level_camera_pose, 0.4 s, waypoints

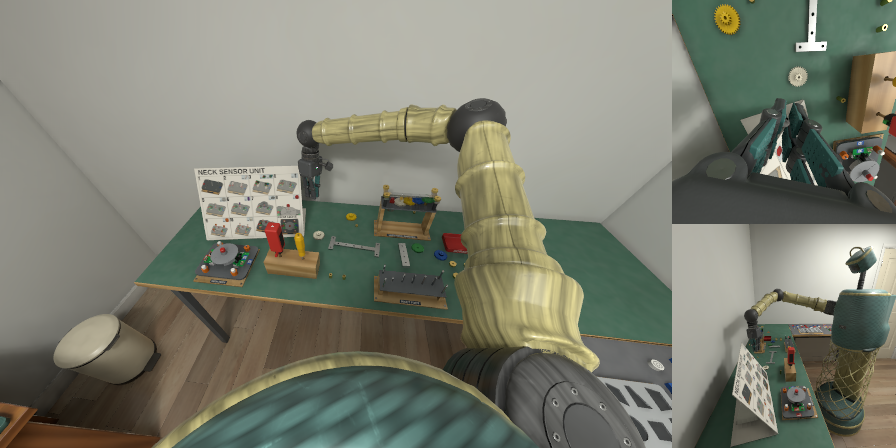R -97 535 737, -3 100 -8, -51 -8 -85, 8. Base. Head -24 44. Camera 728, 0 69 72, 100 0 0
R476634434497600492449492415008 B500500500 E500500

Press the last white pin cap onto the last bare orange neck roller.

R442640417495600494431492428000
